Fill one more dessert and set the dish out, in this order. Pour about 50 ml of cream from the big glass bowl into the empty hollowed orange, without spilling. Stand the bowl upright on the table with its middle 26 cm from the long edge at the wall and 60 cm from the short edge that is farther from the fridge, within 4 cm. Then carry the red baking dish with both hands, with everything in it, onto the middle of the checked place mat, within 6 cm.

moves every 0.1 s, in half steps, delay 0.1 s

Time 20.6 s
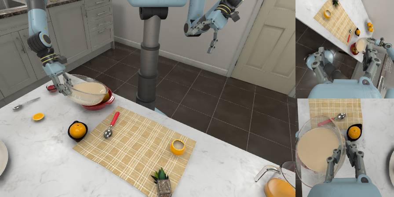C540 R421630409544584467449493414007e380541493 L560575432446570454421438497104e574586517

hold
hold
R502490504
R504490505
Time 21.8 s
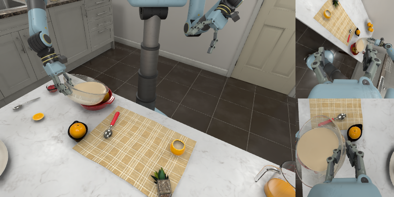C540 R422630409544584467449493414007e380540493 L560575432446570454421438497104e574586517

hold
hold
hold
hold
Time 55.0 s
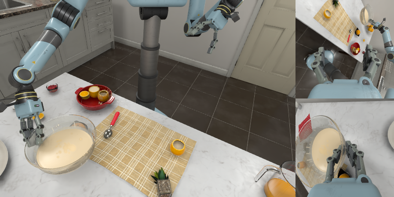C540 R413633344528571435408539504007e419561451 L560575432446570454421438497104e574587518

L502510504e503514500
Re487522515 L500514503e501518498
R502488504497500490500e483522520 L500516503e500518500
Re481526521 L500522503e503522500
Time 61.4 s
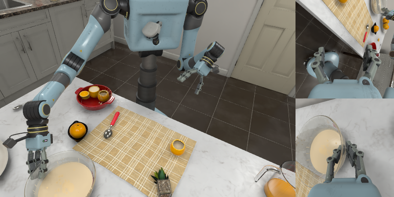C540 R415659328510572431409535523007e417616446 L560633432446570454421438497104e573645517

hold
hold
R502500501501500506535
hold
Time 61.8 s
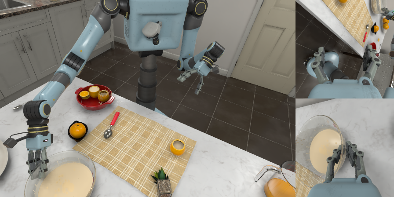C540 R415659328510572431409535523007e417616446 L560633432446570454422438497104e573645517

R502498501
hold
hold
hold
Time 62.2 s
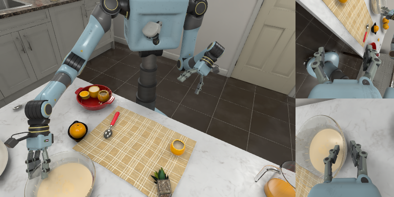C540 R415659328508572431408532523040e417616446 L560633432446570454422438497104e573645517

R499494504
R499482512
R496458519
R495436528
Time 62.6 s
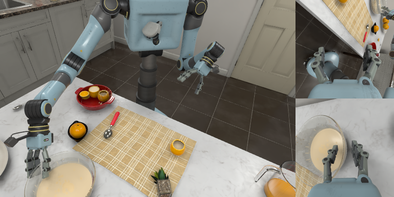C540 R415658329508572431408532523042e416616447 L560633432446570454422438497104e573645517

R494418530
R495414531
R497422525
R497442518
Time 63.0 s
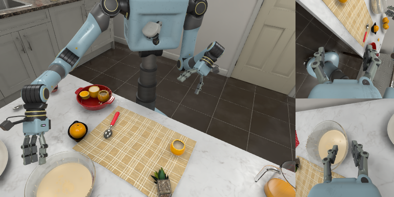C540 R414643334508572431408532523042e407613451 L560633432446570454422438497104e574645517

R499466509
R499484504
hold
hold
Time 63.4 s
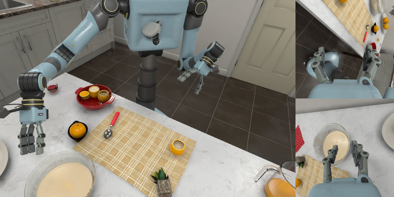C540 R414635336508572431408532523042e403610453 L560633432446570454422438497104e574645517

hold
hold
R500500500
R498502499
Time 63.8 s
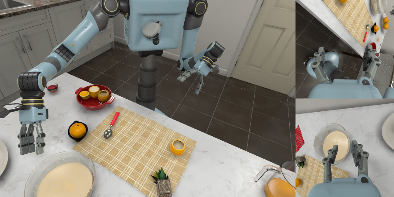C540 R414635337508572431408532523042e403610453 L560633432446570454422438497104e573645517

R497502498
hold
hold
hold
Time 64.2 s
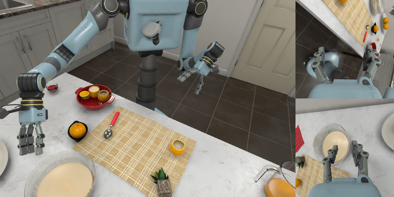C540 R413636336508572432408532523042e403610452 L560633432446570454422438497104e573645517

R509500511 L502498501503496502500
R519500525503500500500 L502500501509488509500
R537498545507498500500 L502500501517478514500
R549496562509496501497 L500500500524468522500
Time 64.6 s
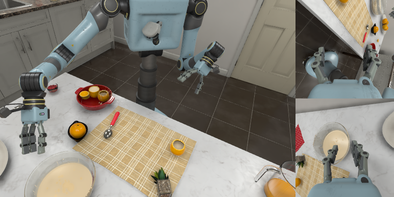C540 R415636338508573432408532523042e402610454 L560633432446570454423436493104e574645517

R562496575509496501500 L500498500532458527500
R567498582510496500497 L499498502539450532500
R571500584512496501500 L499498502545442537500
R571504584513494499500 L500500500549436542500
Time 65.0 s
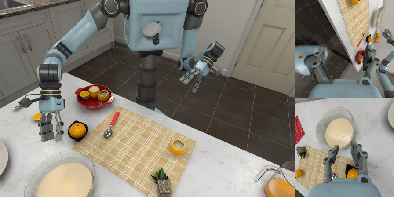C540 R426635352509576436408530523038e397610461 L560633433446570454442429460104e574645517

R569510583513494499500 L500500500552432544500
R569516583514494500497 L502500501554430545500
R569524583514494500500 L500498500554430545500
R568530580516494499500 L502500501554430545500
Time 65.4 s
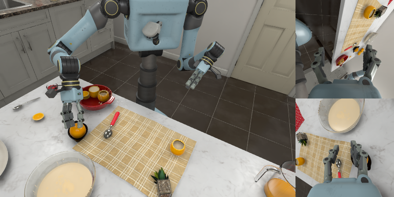C540 R440637369511581443407528523035e395611467 L560633433446570454491440420104e573645517

R567538579517492500500 L500498500554430545500
R567546579517492500497 L500498500550434543500
R565552578517492500500 L500498500547438541500
R563554574517494500500 L502500501542444537500
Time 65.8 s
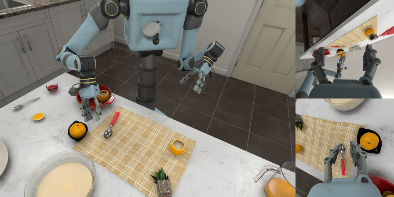C540 R453644385513587452406526521032e403622472 L560633432446570454546478414104e573645517

R559552569517494500500 L500500503536452533500
R555546564514494500497 L500500500529462525500
R541536549512494501500 L500500500522472518500
R527524534507496500500 L500498500514482512500
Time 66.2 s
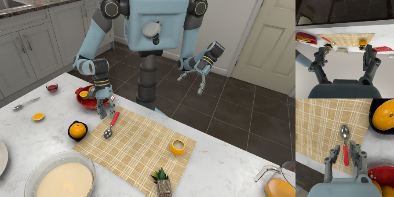C540 R464654399514591462405524520029e418635481 L561633433446570453573512433104e574645517

R513512516504498501500 L500500500507492507500
R505504506
L499500502500500500500
hold
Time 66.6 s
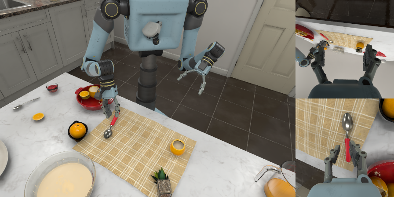C540 R468657403514592465405522520029e425639485 L561633432446570454578521441104e575645517

hold
hold
hold
hold
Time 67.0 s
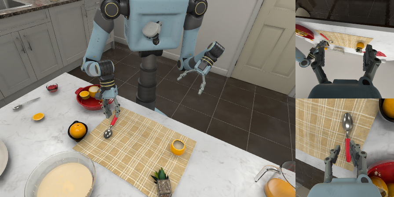C540 R468657403514593465405522520029e425639484 L560633433446570454578521441104e574645517

L498498499
hold
hold
L500500500
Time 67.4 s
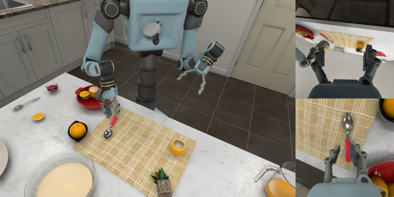C540 R468657403514593465405522520029e425639484 L560633432446570454578521441104e574645517

hold
hold
R500504500504500501500
R500510497509498501500
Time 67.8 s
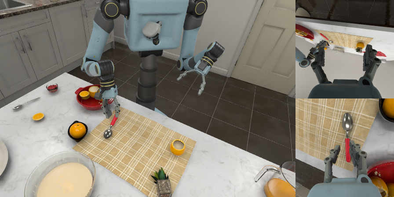C540 R468657403514593465405522520029e425639484 L560633432446570454578521441104e573645517

R500518493517496504500
R500522493521496505500
R500528493521496505500
R501530496517496504500
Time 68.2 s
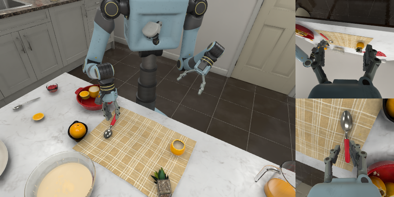C540 R468661402513596475404518520029e429640480 L560633432446570454578521441104e573645517

R500530497510498502500
R500524500506500502500
R500514500
hold
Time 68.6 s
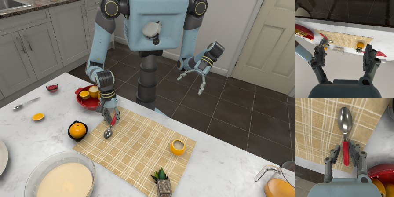C540 R468667401511598484403514520029e433640478 L560633432446570454578521441104e573645517

R500500500
R500500500500500500481
hold
hold
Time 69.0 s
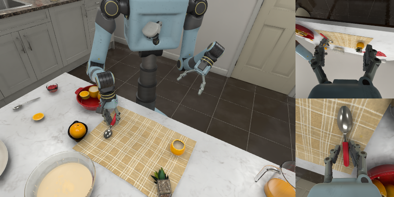C540 R468668401511598484403514520026e434641478 L560633432446570454578521441104e573645517

hold
hold
hold
hold
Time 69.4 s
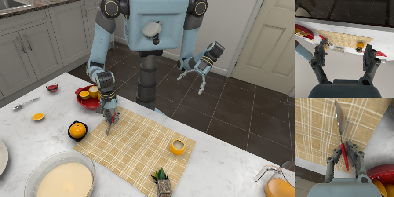C540 R468667401511598484403514520010e434641478 L560633432446570454578521441104e573645517

hold
R500498500
R499494492
R495490482
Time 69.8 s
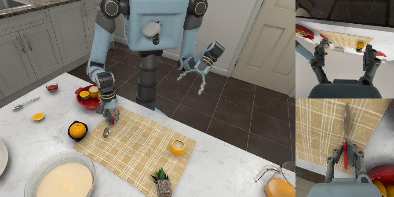C540 R468668401511598484403514520010e434641478 L560633432446570454578521441104e573645517

R494492471
R491496464
R494502467
R496504475
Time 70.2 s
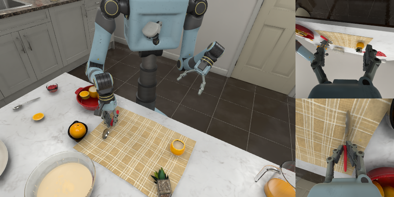C540 R467667396511598484403514520010e434639473 L560633432446570454578521441104e573645517

R498504486
hold
R500500500
hold
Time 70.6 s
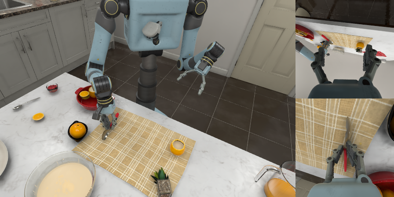C540 R466667393511598484403514520010e434639470 L560633432446570454578521441104e573645517

hold
hold
hold
R500498500500500500521
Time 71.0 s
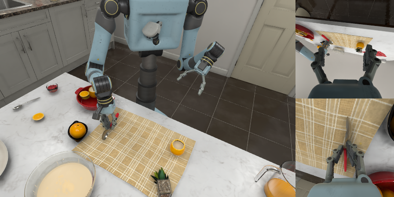C540 R466668393511598484403514520009e434639471 L560633432446570454578521441104e573645517

hold
hold
hold
R500496500
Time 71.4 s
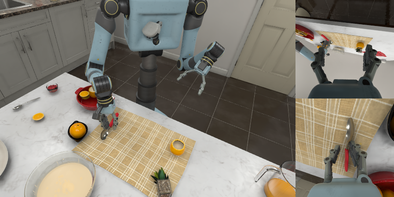C540 R466667393511598484403514520030e434639471 L560633432446570454578521441104e573645517

R500484500497500500500
R500472500496500499500
R500460500489502495500
R498456499485502494500
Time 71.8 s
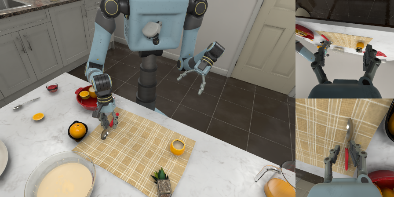C540 R466665393511598482403514520031e434638470 L560633432446570454578521441104e573645517

R500464500485502494500
R500478500489502495500
hold
R500496500
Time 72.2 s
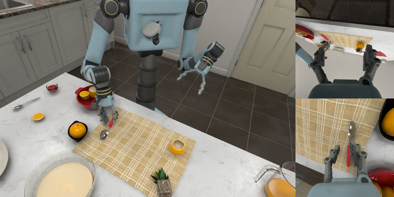C540 R466658392515595473404520520031e428637472 L560633432446570454578521441104e574645517

hold
hold
R491502491503502500495
R481504479506504499500
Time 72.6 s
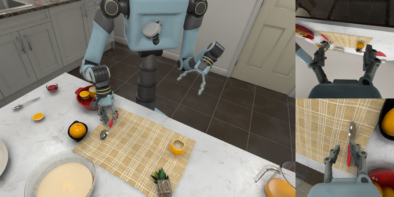C540 R466657392515595472404521520031e427637472 L560633432446570454578521441104e574645517

R467506464510508500500
R460508457513508499500
R466518459514508498500
R476528468514504498500
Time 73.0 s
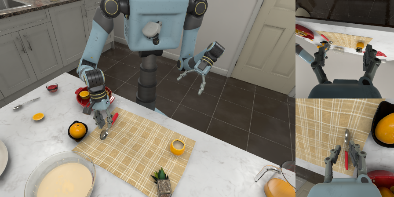C540 R461659386514596478405520525026e425633466 L560633432446570454578521441104e573645517

R490530483511502498500
R497524493508500499500
R501514498
hold
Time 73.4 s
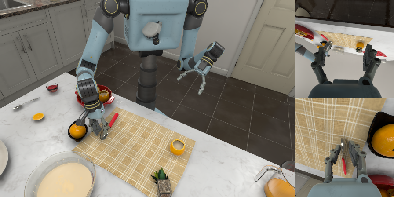C540 R458664382516598486406519529026e426632461 L560633432446570454578521441104e573645517

hold
R500498503500500500475
hold
hold
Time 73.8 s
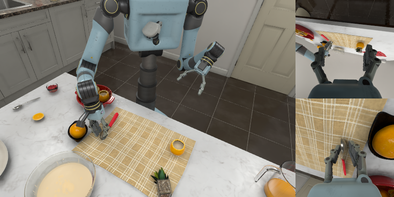C540 R458665382516598487406519529025e427632461 L560633432446570454578521441104e573645517

R500500500
hold
hold
R500498500
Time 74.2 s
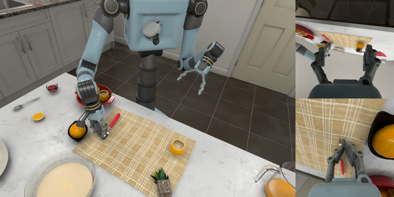C540 R458665382516598487406519529003e427632461 L560633432446570454578521441104e573645517

R493496503
R488494504
R485488504
R488482504
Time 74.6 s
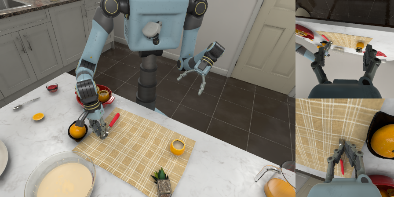C540 R457665382516598487406519529003e425631461 L560633432446570454578521441104e574645517

R492480504
R493482503
R496488502
hold
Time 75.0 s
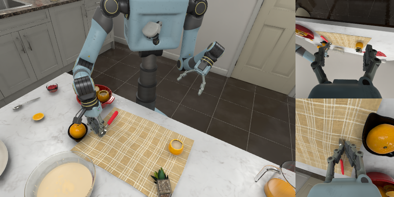C540 R455661383516598486406519529003e422630461 L560633432446570454578521441104e574645517

hold
hold
hold
hold
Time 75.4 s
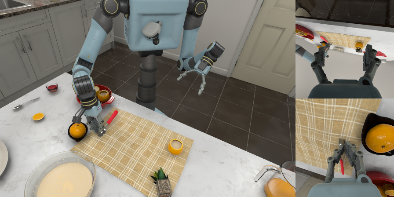C540 R455661383516598487406519529003e422630461 L560633432446570454578521441104e573645517

hold
hold
R500498500496500495500
R500498500495500489500
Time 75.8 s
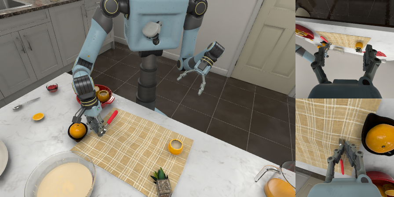C540 R455661383516598487406519529003e422630461 L560633432446570454578521441104e573645517

R497496500494500481500
R497496500491500474500
R497496500489500470500
R497494500489500468500
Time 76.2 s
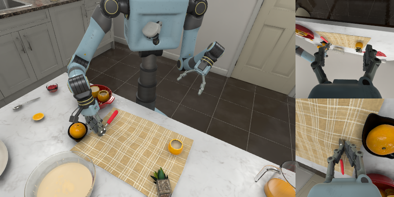C540 R455660383527595482409531527003e414627464 L560633432446570454578521441104e574645517

R497494500488502465500
R497494500488502465500
R499496502489500468500
R497496500489500470500
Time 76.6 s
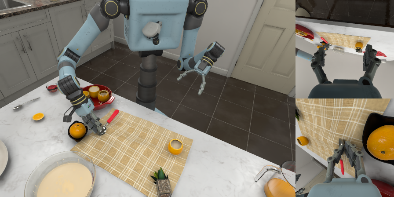C540 R455660383547585476418552524003e402620470 L560633432446570454578521441104e574645517

R496498499490502473500
R496498499492502477500
R497500500494500484500
R498500499495500489500
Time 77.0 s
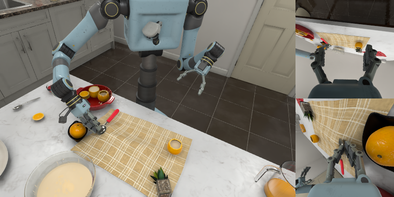C540 R454659383562573470430568521003e395615475 L560633432446570454578521441104e574645517

hold
R499500502500500497500
hold
hold
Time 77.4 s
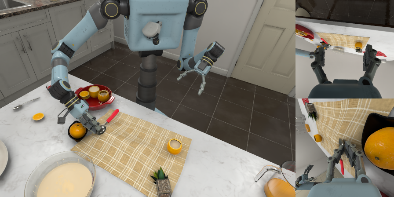C540 R454660383565569469433572519003e395615476 L560633432446570454578521441104e573645517

hold
hold
hold
hold
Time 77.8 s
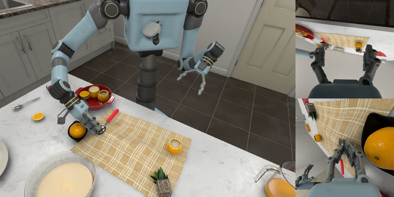C540 R454660383565569469433572519003e395615476 L560633432446570454578521441104e573645517

hold
L501500498500500500460
L498508486505500503460
L495518469509498509460
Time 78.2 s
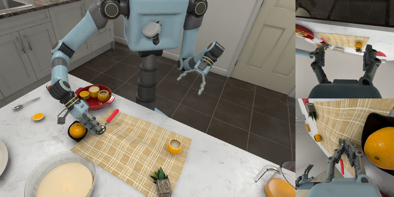C540 R454660383565569469433572519003e395615476 L560633432446570454578521441104e574645517

L489532443518496515500
L484542422525496520500
L477546411530496524500
L472548412530494524460
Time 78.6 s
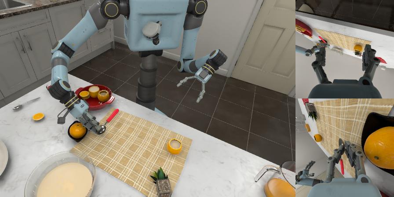C540 R454660383565569469433572519003e394615476 L558639422439569461576535445095e573644508

L467546418530494524460
L461544424531496522460
L456540430534496521460
L452536437535496520460
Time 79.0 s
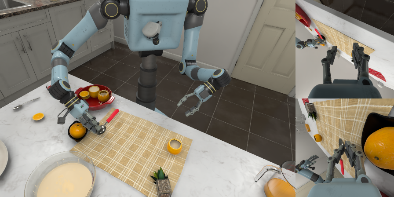C540 R454660383565569469433572519003e394615476 L551648406429566475569558456040e573638493

L448532446536498518500
L443530455536498518500
L439526465536498515500
L438524473537498514500
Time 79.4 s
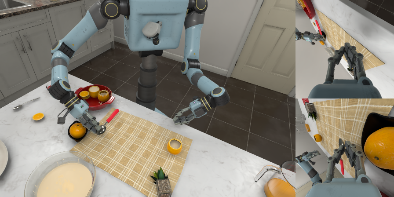C540 R454660383565569469433572519003e394615476 L540655394420560491560576474000e572629478

L438528481535500510500
L443536487531500507500
L459538493519500504500
L479536495
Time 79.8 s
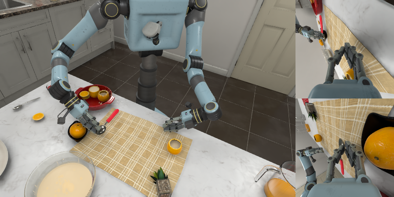C540 R454660383565569469433572519002e394615476 L528662390416554505553584493000e571618466

L494530498
L498522499
L500512500
hold
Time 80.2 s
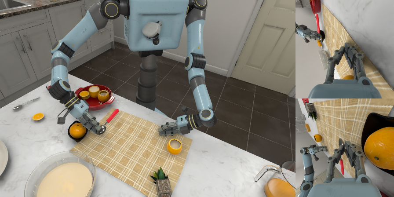C540 R454660383565569469433572519002e394615476 L525668390415553507553585496000e572614462

hold
R507500497500496503500
R513502492499492504500
R523506485500486510500
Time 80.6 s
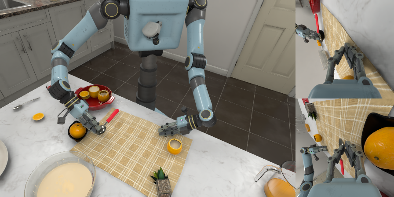C540 R454660383565569470433572519002e395615475 L525668390415553507553585495000e572613462

R528510481501482513500
R533510477501480513500
R533510477501480513500
R528516481499482512500
